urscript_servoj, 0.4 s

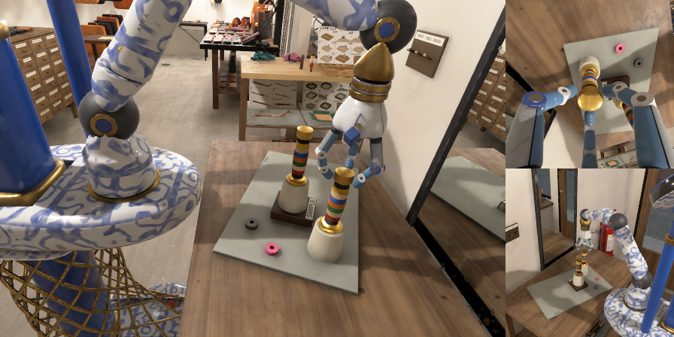R joints -8 27 -31 88 15 69 -146, 531 -113 1089, 0 1 -100, -52 85 1, 45, tips 0 -30 147, 26 15 146, -26 15 146. Torso joints 579. Base. Camera 323 -561 1382, 6 84 -54, 100 -3 6
servoj([-0.1426, 0.4741, -0.5326, 1.5344, 0.2599, 1.2095, -2.5569])
rq_move(175)
set_thumb([0.000, -0.030, 0.147])
set_index([0.026, 0.015, 0.146])
set_middle([-0.026, 0.015, 0.146])
set_torso([0.579])
set_base([0.000, 0.000, 0.0000])

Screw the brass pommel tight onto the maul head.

servoj([-0.0991, 0.4649, -0.4705, 1.5329, 0.2254, 1.2071, -2.7951])
rq_move(203)
set_thumb([0.000, -0.021, 0.147])
set_index([0.020, 0.011, 0.146])
set_middle([-0.019, 0.011, 0.146])
